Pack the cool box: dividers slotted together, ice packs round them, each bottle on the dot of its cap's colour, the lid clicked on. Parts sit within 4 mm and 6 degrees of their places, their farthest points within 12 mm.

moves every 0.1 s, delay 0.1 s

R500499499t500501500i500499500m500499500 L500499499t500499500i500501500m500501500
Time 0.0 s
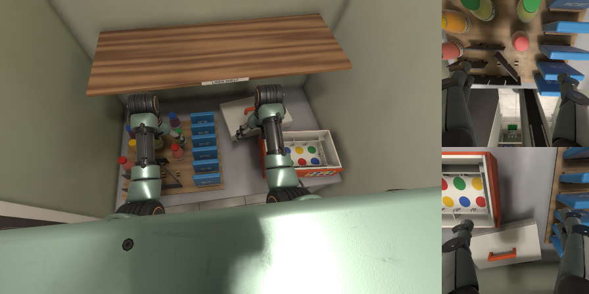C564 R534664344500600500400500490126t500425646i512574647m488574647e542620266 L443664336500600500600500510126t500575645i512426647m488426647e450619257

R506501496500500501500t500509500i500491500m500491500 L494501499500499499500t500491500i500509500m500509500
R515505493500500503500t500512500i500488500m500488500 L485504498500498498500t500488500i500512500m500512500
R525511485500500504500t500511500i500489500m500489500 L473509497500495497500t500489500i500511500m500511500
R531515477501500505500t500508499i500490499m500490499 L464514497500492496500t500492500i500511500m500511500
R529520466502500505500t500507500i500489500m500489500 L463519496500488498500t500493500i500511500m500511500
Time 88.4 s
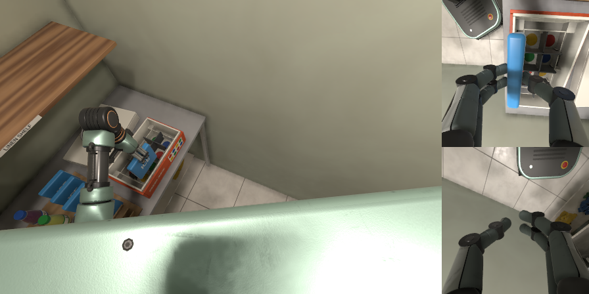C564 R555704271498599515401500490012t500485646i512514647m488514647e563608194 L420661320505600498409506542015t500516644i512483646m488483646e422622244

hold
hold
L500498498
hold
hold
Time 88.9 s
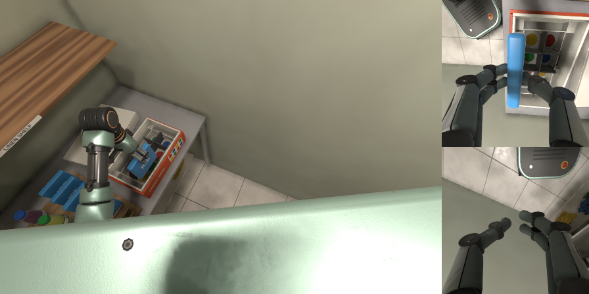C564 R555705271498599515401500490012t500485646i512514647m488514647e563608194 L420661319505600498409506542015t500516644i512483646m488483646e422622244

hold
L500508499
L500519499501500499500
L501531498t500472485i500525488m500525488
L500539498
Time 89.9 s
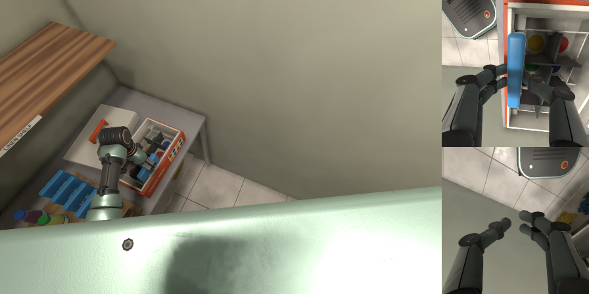C564 R555704271498599515401500490012t500485646i512514647m488514647e563608194 L420687319506600498409506542015t500516644i512483646m488483646e426623241

L500508499
hold
hold
hold
L500499499t500478490i500519492m500519492
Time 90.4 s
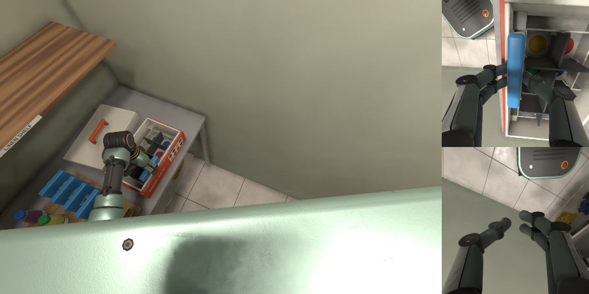C564 R555704271498599515401500490012t500485646i512514647m488514647e563608194 L420691319506600499409506542015t500516644i512483646m488483646e426623242

Lt500492497i500507498m500507498
L500498499t500501500i500499500m500499500
L501497499t500502500i500498500m500498500
L501491499t500502500i500497500m500497500
L500484499t500503500i500496500m500496500
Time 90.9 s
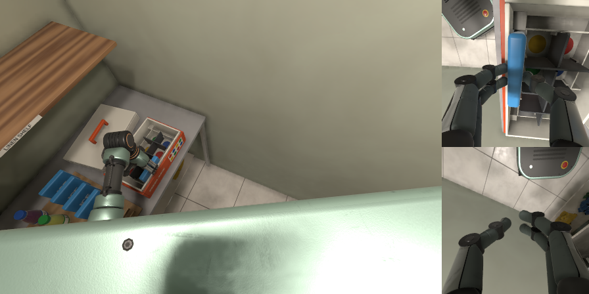C564 R555705271498599515401500490012t500485646i512514647m488514647e563608194 L420690319506600499409506542021t500519644i512481646m488481646e426623241

L498478497t500508500i500493500m500493500
L495477493
L486480483t500505500
L475484473t500502501
L466492463t500501501
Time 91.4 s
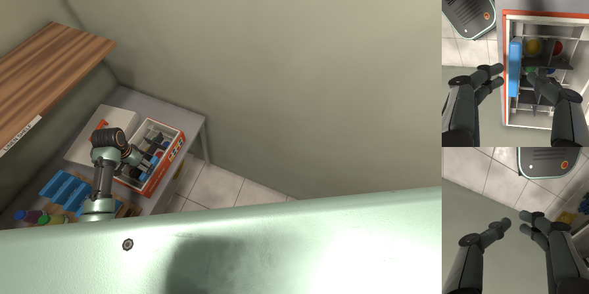C564 R555705271498599515401500490012t500485646i512514647m488514647e562608194 L415680313506600499409506542035t500527645i512474646m488474646e418622234

L462498459500501500500
L462503458i500499500m500499500
L463505459
L462506458499500500500
L462506458499501500500
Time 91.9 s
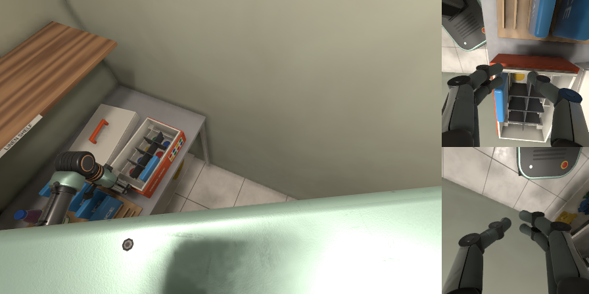C564 R555704271498599515401500490012t500485646i512514647m488514647e563608194 L395681293506600499410506542037t500527645i512473646m488473646e393608215

L464506460
L468506464
L473504470
L480503478
L490501488499500501500
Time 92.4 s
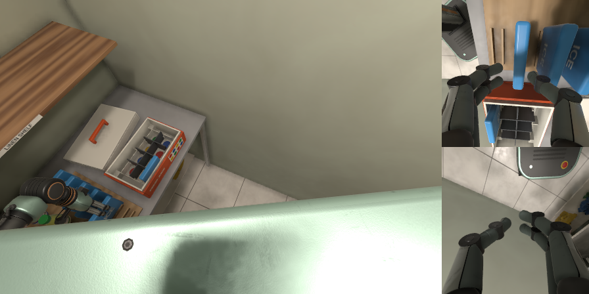C564 R555704271498599515401500490012t500485646i512514647m488514647e563608194 L380684276506600498410506543037t500527645i512473646m488473646e377588207

hold
hold
hold
hold
L500499500
L500504500t500497499i500501500m500501500
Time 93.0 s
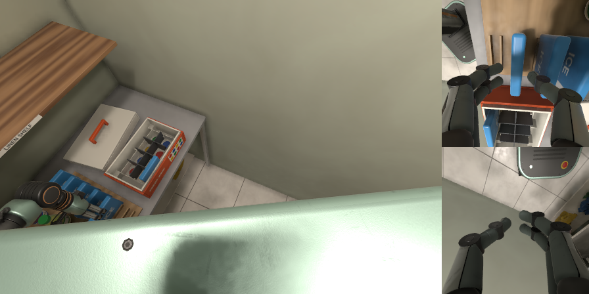C564 R555704271498599515401500490012t500485646i512514647m488514647e563608194 L379684275505600497410506543037t500527645i512473646m488473646e376587207

L500512501500501500500t500488497i500508499m500508499
L501516501t500496499i500502500m500502500
L501515501t500488497i500510498m500510498
L501511500t500505502i500498501m500498501
L501505500i500498501m500498501
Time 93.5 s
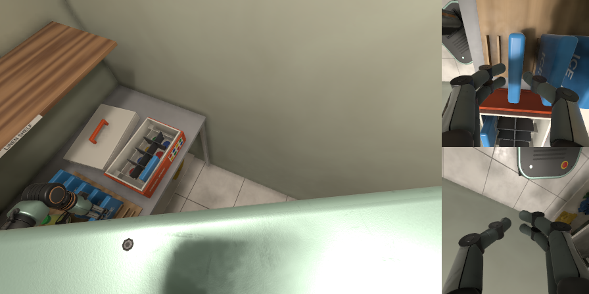C564 R555704271498599515401500490012t500485646i512514647m488514647e563608194 L379690275506600497410506544021t500518643i512480645m488480645e382595207

Lt500509502
Lt500504500
Lt500501500
Lt500491500i500508500m500509500
L501500500t500497499i500503499m500503499
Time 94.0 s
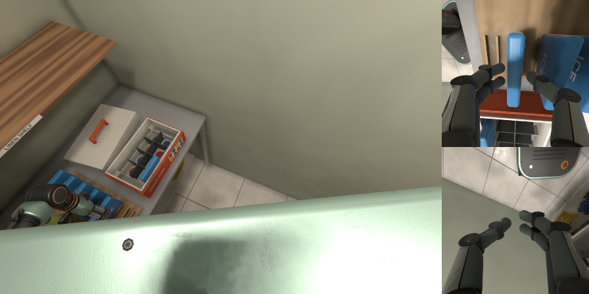C564 R555704271498599515401500490012t500485646i512514647m488514647e563608194 L379691275505600497410506544032t500525645i512477647m488477647e382595207

Lt500486495i500512496m500512496
L501500500t500496500i500505500m500505500
Lt500503501i500499501m500500501
Lt500491497i500507498m500507498
Lt500478489i500517492m500517492
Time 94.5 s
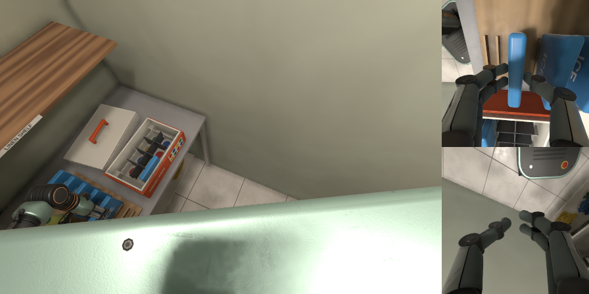C564 R555704271498599515401500490012t500485646i512514647m488514647e563608194 L379692275505600497410506544019t500519645i512483646m488483646e383596207

Lt500469483i500523489m500523489
L501495500t500471484
L501486500t500471484i500523490m500524489
L502477501
L503470504
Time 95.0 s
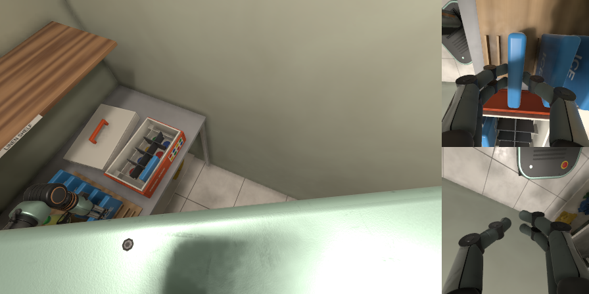C564 R555704271498599515401500490012t500485646i512514647m488514647e563608194 L379687275505600497410506544015t500517643i512484645m488484645e379591207

L507464510499500500500
L512457519498501501500
L517456528497501501500
L522457536
L525465541
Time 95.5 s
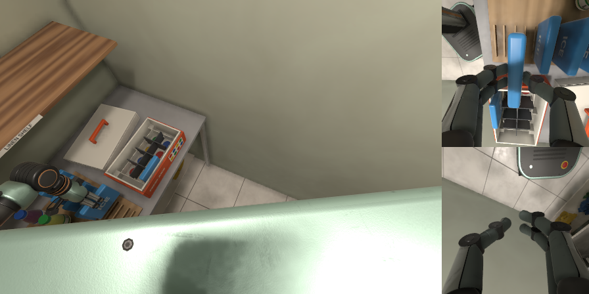C564 R555704271498599515401500490012t500485646i512514647m488514647e563608194 L385668286504600494411506545015t500517643i512484645m488484645e374586214

L528475546
L530484549501500500500
L532490550502500499500
L532494549502500499500
L532496550503499500500
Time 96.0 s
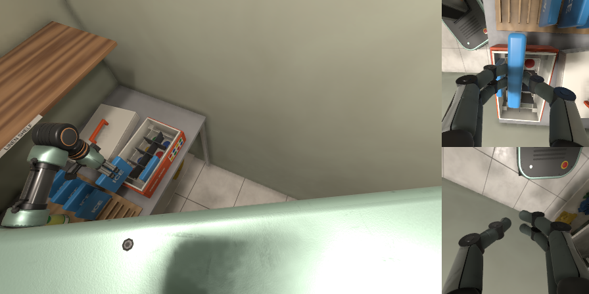C564 R555704271498599515401500490012t500485646i512514647m488514647e563608194 L400660311506600496411507545015t500517643i512484645m488484645e397613234

L533496549503499500500
L535495549503499500500
L535494547
L537493545501499500500
L539493541
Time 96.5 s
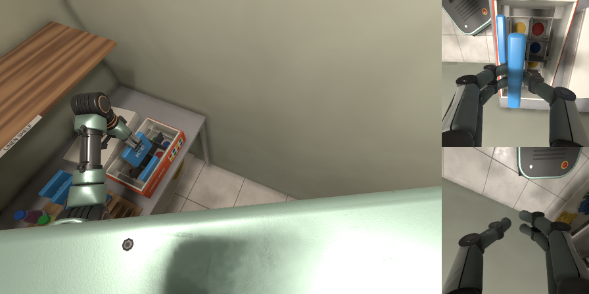C564 R555704271498599515401500490012t500485646i512514647m488514647e563608193 L417658336506600499410506543015t500517643i512484645m488484645e422618259

L541496537500499500500
L537501527499499501500
L531507517
L519508508
L508504502500500500500
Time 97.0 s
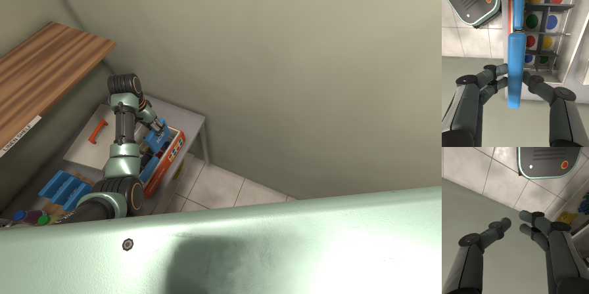C564 R555705271498599515401500490012t500485646i512514647m488514647e562607193 L434661348505600497410506542015t500517643i512484645m488484645e437614271

hold
hold
hold
hold
L500508499
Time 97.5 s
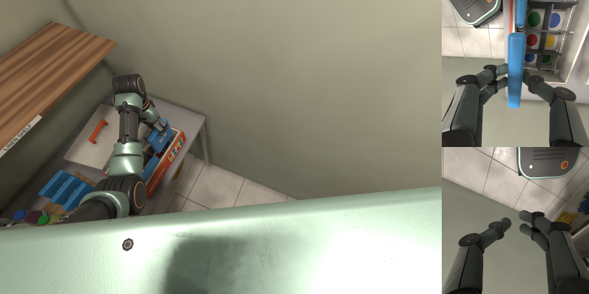C564 R555704271498599515401500490012t500485646i512514647m488514647e563608193 L434661349505600497410506542015t500517643i512484645m488484645e438614272

L500519499500499500500
L500532498
L500540499
L500545499
L500542499
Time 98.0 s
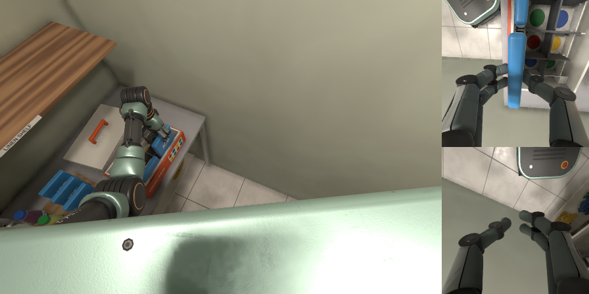C564 R555704271498599515401500490012t500485646i512514647m488514647e563608193 L434678349505600497409506542015t500517643i512484645m488484645e438614272

L500535499
L500524499
L500514499
L500507498i500523490m500525488
L500502499
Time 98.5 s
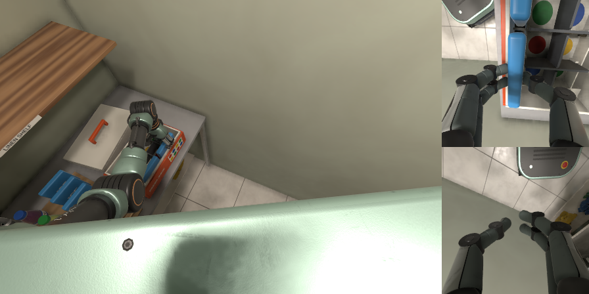C564 R555704271498599515401500490012t500485646i512514647m488514647e563608193 L434691349505600497409506542015t500517643i512484645m488484645e437613273

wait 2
Lt500478489i500517493m500519491
Lt500492497i500506498m500507498
Lt500501500i500499500m500499500
L500498499t500502500i500498500m500498500
L501492499t500503500i500497500m500497500
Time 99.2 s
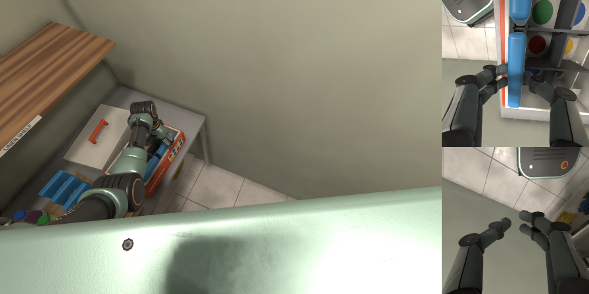C564 R555705271498599515401500490012t500485646i512514647m488514647e562608194 L434691349505600497409506542020t500519644i512482646m488482646e437613274

L500484498t500503500i500496500m500496500
L498478496t500507500i500493500m500493500
L494476493t500506501i500493501m500493501
L483479484
L472483474500500499500t500502501
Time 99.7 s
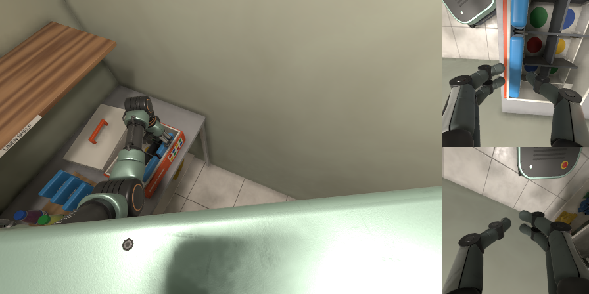C564 R555705271498599515401500490012t500485646i512514647m488514647e562608193 L431681346505600498409506542034t500526645i512475646m488475646e435615269

L462490465t500502501
L458496461501501499500m500499500
L458501460501501499500
L458502460
L459503460500500499500
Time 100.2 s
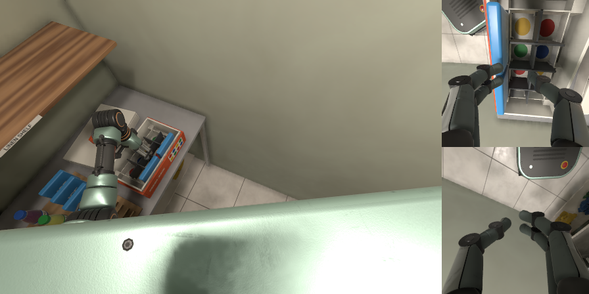C564 R555704271498599515401500490012t500485646i512514647m488514647e563608194 L411679328507600499410507542037t500528646i512474647m488473647e418620250

L460503461
L459503460
L460503460
L460503459500501500500
L460503459
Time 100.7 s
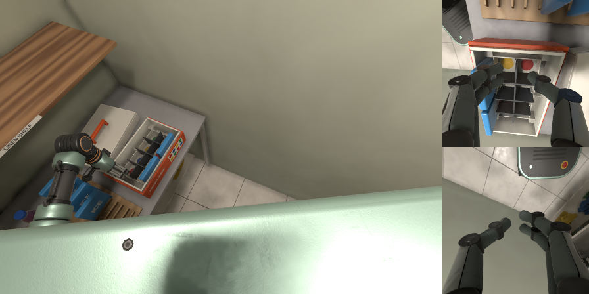C564 R555704271498599515401500490012t500485646i512514647m488514647e563608194 L390681307508600499410507543037t500528646i512474647m488473647e396612230

L460503459
L461503459499500501500
L462503461
L465504464499500501500
L472503471
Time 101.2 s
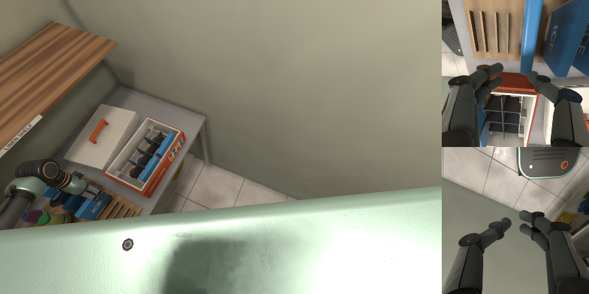C564 R555704271498599515401500490012t500485646i512514647m488514647e563608194 L370683287507600498410507543037t500528646i512474647m488473647e379595216

L481502479500500501500
L490501488
hold
hold
hold
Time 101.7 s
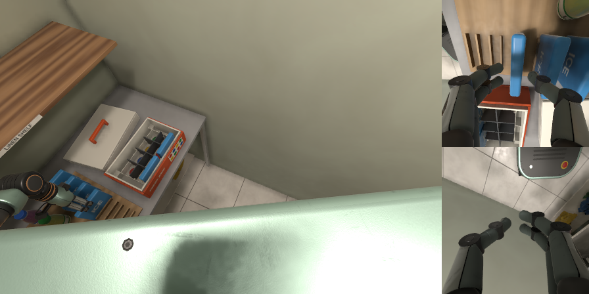C564 R555704271498599515401500490012t500485646i512514647m488514647e563608194 L364684282506600498410506543037t500528646i512474647m488473647e375589214

hold
hold
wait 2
L501507501t500497499i500502499m500502499
L501515502t500490497i500508498m500508498
L502518501t500496499i500503499m500503499
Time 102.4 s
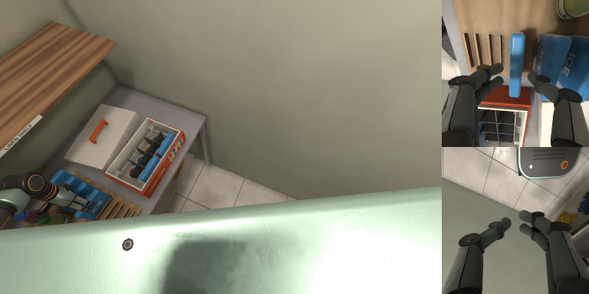C564 R555704271498599515401500490012t500485646i512514647m488514647e563608194 L364687282506600498410506543032t500525645i512476646m488476646e378593215

L501514501500501501500t500489497i500508498m500509498
L501507500t500504502i500497501m500498501
hold
hold
Li500498501
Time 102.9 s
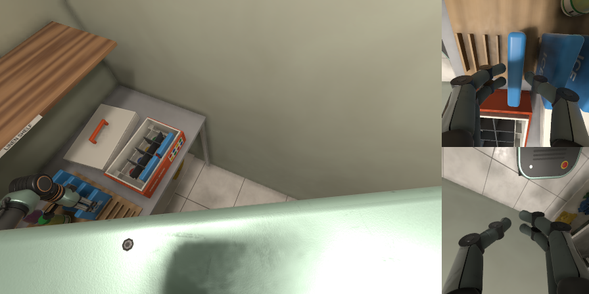C564 R555704271498599515401500490012t500485646i512514647m488514647e563608194 L364691282505600498410506544031t500524645i512476646m488477646e381597216

Lt500496500i500503500m500503500
L501500500t500489500i500511500m500510500
Lt500491498i500506499m500506499
L501500500t500498500i500502500m500502500
Lt500493498i500504499m500504499
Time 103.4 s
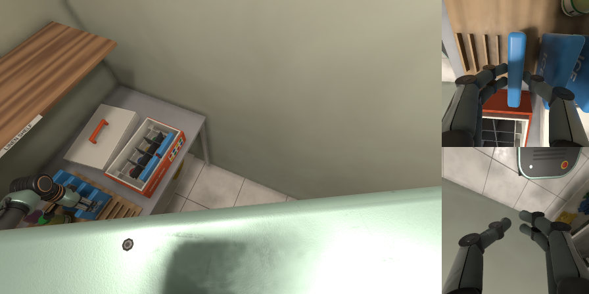C564 R555704271498599515401500490012t500485646i512514647m488514647e563608194 L364692282505600498410506544020t500519645i512481646m488482646e381597216

Lt500480492i500515495m500515495
Lt500469484i500524490m500524490
Lt500468481i500526488m500526488
L501498500i500526488m500526488
L501491500
L501483500
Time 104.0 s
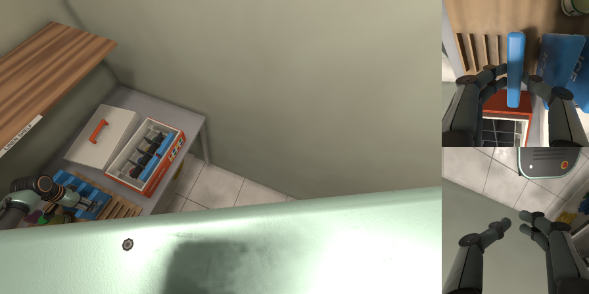C564 R555704271498599515401500490012t500485646i512514647m488514647e563608194 L365691282505600498410506544015t500515645i512483646m488483646e381596215

L502473501500498500500
L504467503499495500500
L508467508499490500500
L512471511499485501500
L513477513499482501500
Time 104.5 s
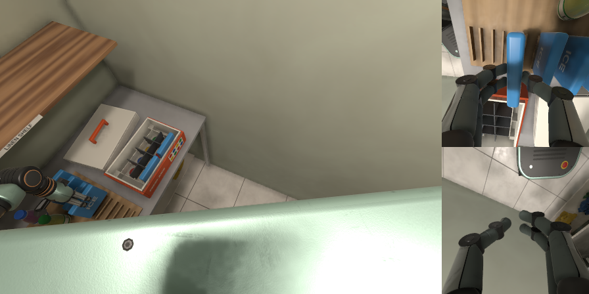C564 R555704271498599515401500490012t500485646i512514647m488514647e563608194 L367677285505600497405505532015t500515645i512483646m488483646e373585215

L513481513499481501500
L513484513500481501500
L513485511500481501500
L512485510500481500500
L512484510500481500500
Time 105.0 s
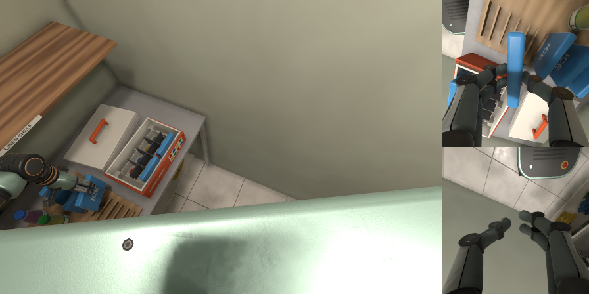C564 R555704271498599515401500490012t500485646i512514647m488514647e563608194 L373669291504600498400504498015t500515645i512483646m488483646e372586217

L513485510500480501500
L514487511500481501500
L515489512500481500500
L515491512500481500500
L515493512501481500500
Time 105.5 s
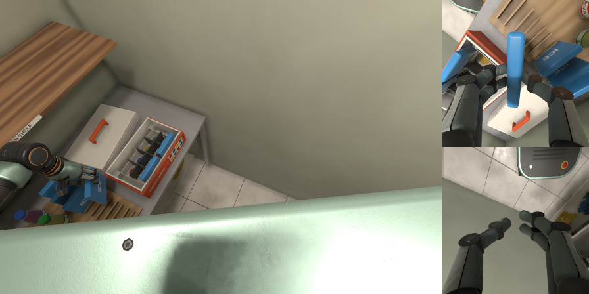C564 R555704271498599515401500490012t500485646i512514647m488514647e563608194 L379664297504600499407504465015t500515645i512483646m488483646e374590220

L516494512501480500500
L516495512501480500500
L515496511501481500500
L514496510501481500500
L513496509501481500500
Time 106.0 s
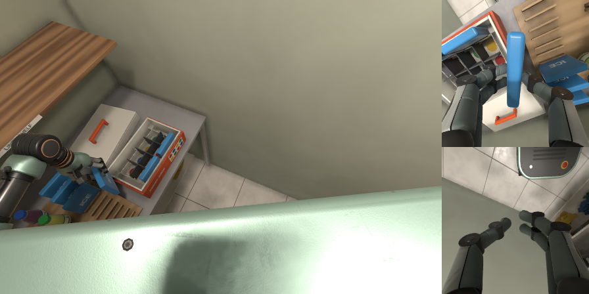C564 R555704271498599515401500490012t500485646i512514647m488514647e563608194 L387662303504600502424504435015t500515645i512483646m488483646e381599223

L513496510501481500500
L514496509501481500500
L513496509501482500500
L512496507501484500500
L510497506501487500500
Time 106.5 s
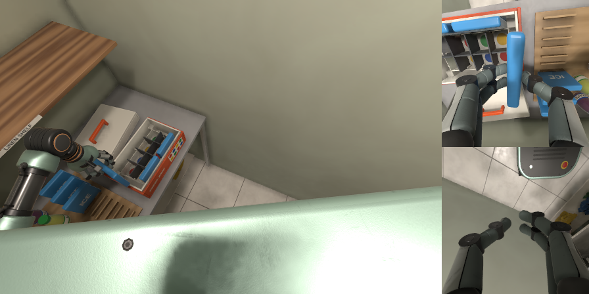C564 R555704271498599515401500490012t500485646i512514647m488514647e563608194 L393661308503600505449506414015t500515645i512483646m488483646e387605226

L507497504500490500500
L504497502500494500500
L502498500t500470483i500527488
hold
hold
hold
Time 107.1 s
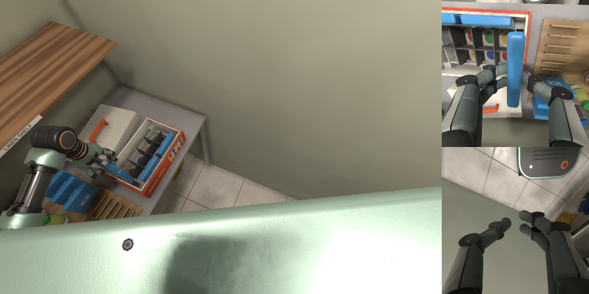C564 R555704271498599515401500490012t500485646i512514647m488514647e563608194 L394661310502600505458506409015t500515645i512483646m488483646e390607227

hold
L501508499
L500519498500500499500
L501532498
L501538499
L501543499
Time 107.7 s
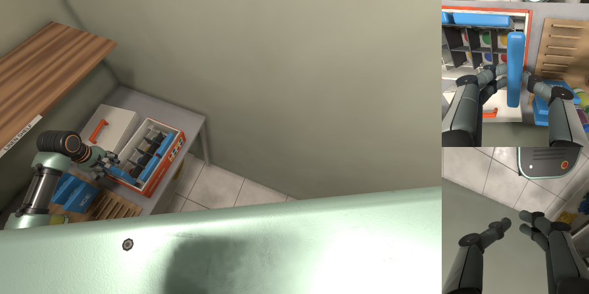C564 R555704271498599515401500490012t500485646i512514647m488514647e563608194 L394671309504600505458506409015t500515645i512483646m488483646e396612227

L501542500
L501536499
L501525500
L500514500
L501507499
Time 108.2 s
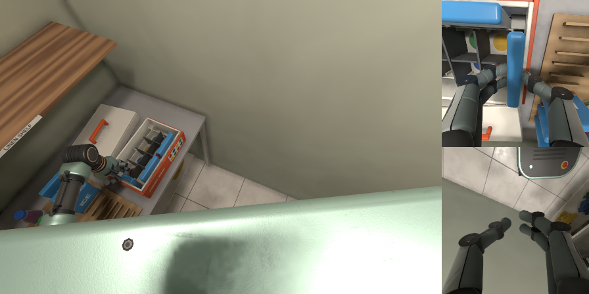C564 R555704271498599515401500490012t500485646i512514647m488514647e563608194 L394689309504600505458506409015t500515645i512483646m488483646e404616229

L501502499
hold
hold
L500499499t500484493i500514495m500514495
Lt500499500i500501500m500501500
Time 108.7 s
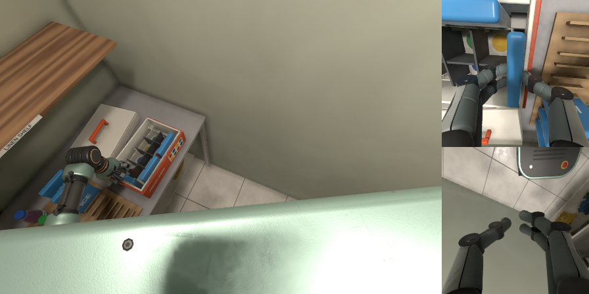C564 R555704271498599515401500490012t500485646i512514647m488514647e563608194 L394691310503600505458506409016t500516645i512483646m488483646e404617229

Lt500501500i500499500m500499500
L500498499t500502500i500497500m500497500
L501491499t500503500i500496500m500496500
L500483500t500508500i500492500m500492500
L497474499500497500500t500509500
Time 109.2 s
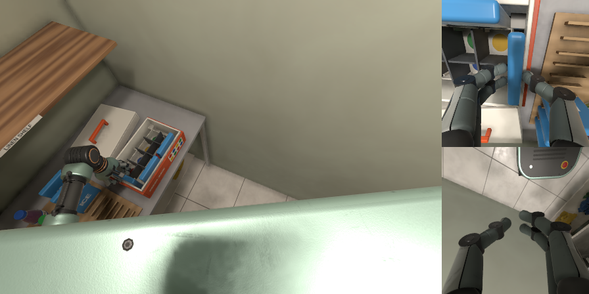C564 R555704271498599515401500490012t500485646i512514647m488514647e563608194 L394688309503600505458506409026t500521645i512478647m488478646e403616229

L493470496500493500500
L488475494500487500500t500503500i500498500m500498500
L484485492500482500500
L481493492500480501500
L480497492501479501500
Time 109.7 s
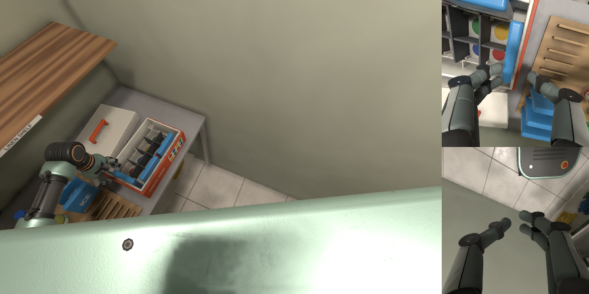C564 R555704271498599515401500490012t500485646i512514647m488514647e563608194 L387678307501600506480506402037t500527645i512473647m488473646e393609225

L481499491501479501500
L481500491501479500500
L482501491501480500500
L481501491501480501500
L481501491501480501500
